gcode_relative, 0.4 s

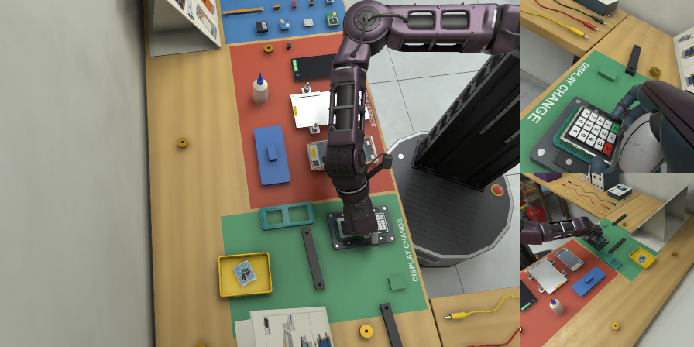R 433 -308 23, -16 27 -95, 87 50 0, 30, tips 12 10 91, 13 69 92, 5 36 60, -8 34 51, -18 32 47. Base. Camera 736 -440 901, -34 -15 -93, -38 93 -1

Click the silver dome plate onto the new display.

G91 G1 X-0.6 Y0.0 Z2.9 A0.0 B0.0 C0.0 S30.5
M100 (ring) 0.1 0.1 1.7
M100 (little) -0.2 -0.3 2.5
